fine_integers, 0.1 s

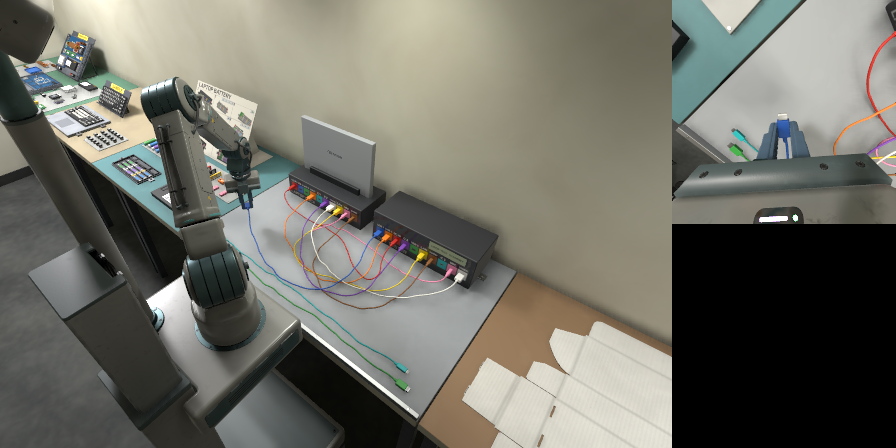R 411 367 88, 0 -1 -100, 81 -58 0, 16. Base. Camera -180 -532 890, 58 49 -66, 64 -77 -1
41104,36716,8790,27897,14318,-129,1584,0,0,0

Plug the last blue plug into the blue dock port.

44541,36018,8745,29001,11840,-15,0,1,0,-3
